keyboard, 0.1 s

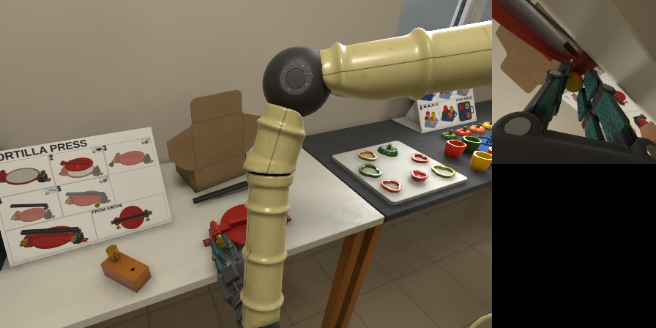R -59 579 509, -38 0 93, -82 46 -34, 22. Base. Camera 621, 0 53 85, 100 0 0

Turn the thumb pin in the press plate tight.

> d1 s1 k2 j3 z10
